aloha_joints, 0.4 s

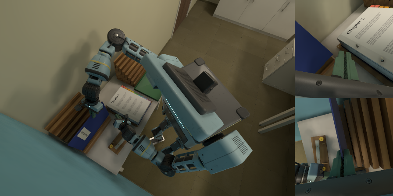R joints -45 130 52 107 100 -53 16, 507 -251 285, 28 19 -94, 57 -82 1, 3. L joints 43 -5 -62 82 52 -41 111, 371 -259 120, 10 -89 -44, -80 19 -57, 4. Torso joints 497. Base. Camera 400 170 1126, -26 -41 -87, -90 44 6
[0.755, -0.089, -1.081, 1.429, 0.902, -0.723, 1.932, 0.03, -0.792, 2.275, 0.900, 1.870, 1.752, -0.933, 0.273, 0.03, 0.497, 0.000, 0.000, 0.000]

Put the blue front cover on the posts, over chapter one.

[0.755, -0.089, -1.081, 1.428, 0.900, -0.723, 1.933, 0.06, -0.671, 2.034, 0.928, 1.934, 1.889, -0.990, 0.185, 0.00, 0.497, 0.000, 0.000, 0.000]
